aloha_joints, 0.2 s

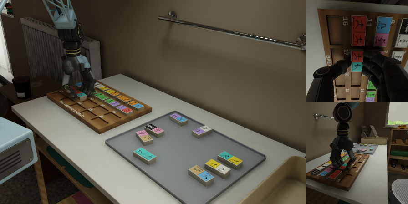R joints -26 52 0 90 -3 36 45, 729 326 806, 4 -1 -100, 96 -27 4, 30, tips 0 -28 175, 30 26 177, 0 26 178, -30 26 177. Torso joints 504. Camera -145 -607 1365, 76 47 -44, 53 -85 1
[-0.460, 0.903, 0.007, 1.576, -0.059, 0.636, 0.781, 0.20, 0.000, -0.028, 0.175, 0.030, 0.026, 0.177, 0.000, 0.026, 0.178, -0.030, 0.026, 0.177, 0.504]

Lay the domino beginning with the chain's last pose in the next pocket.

[-0.460, 0.901, 0.007, 1.577, -0.058, 0.635, 0.781, 0.10, 0.000, -0.023, 0.173, 0.030, 0.023, 0.176, 0.000, 0.023, 0.177, -0.030, 0.023, 0.176, 0.504]
